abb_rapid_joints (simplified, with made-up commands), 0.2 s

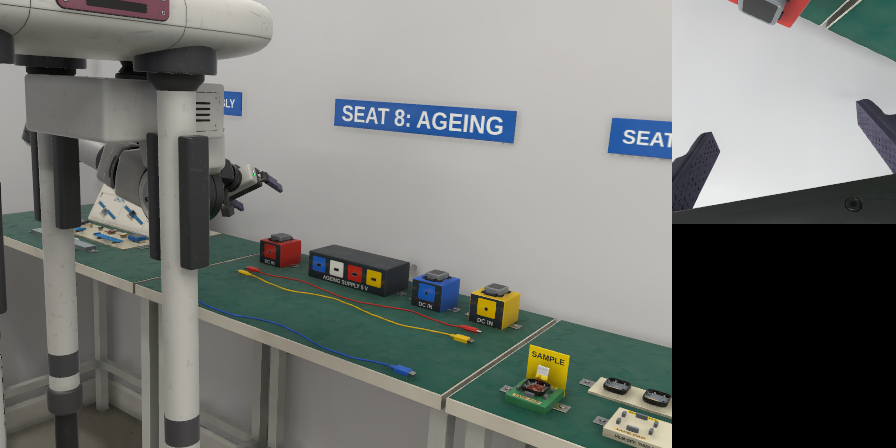R joints -99 103 101 111 -48 -19 -90, 769 351 173, 89 10 -44, -34 81 -49, 110. Torso joints 603. Base. Camera -433 -840 466, 77 60 -21, 62 -78 5
MoveAbsJ [-98.9,103.1,101.0,111.2,-47.8,-19.2,-89.5], v10, fine, tool0;
g_MoveTo 110.0;
Set_torso [603.3];
Set_base [0.0,0.0,0.0];

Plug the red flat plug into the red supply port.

MoveAbsJ [-98.9,103.9,102.6,110.6,-51.0,-21.2,-95.5], v150, fine, tool0;
Set_torso [602.3];
